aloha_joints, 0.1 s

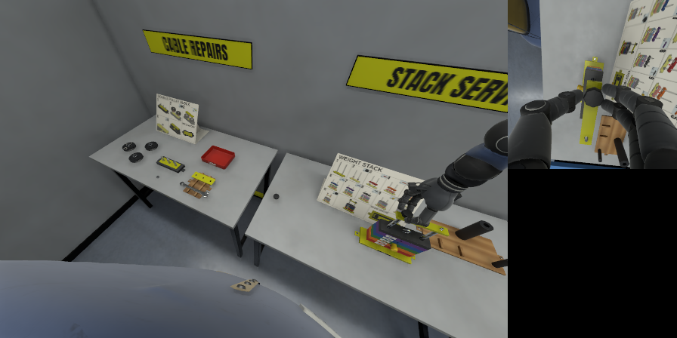R joints 105 58 -113 118 -77 2 145, 646 -367 289, -1 0 -100, 100 7 -1, 31, tips 0 -27 177, 15 26 178, -15 26 178. Torso joints 889. Base. Camera 127 27 882, 59 29 -75, 43 -90 -1
[1.831, 1.012, -1.975, 2.062, -1.352, 0.034, 2.523, 0.20, 0.000, -0.027, 0.177, 0.015, 0.026, 0.178, -0.015, 0.026, 0.178, 0.889, 0.000, 0.000, 0.000]

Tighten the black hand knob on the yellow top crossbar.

[1.853, 1.015, -2.003, 2.065, -1.333, 0.035, 2.179, 0.24, 0.000, -0.030, 0.177, 0.015, 0.029, 0.178, -0.015, 0.029, 0.178, 0.888, 0.000, 0.000, -0.001]
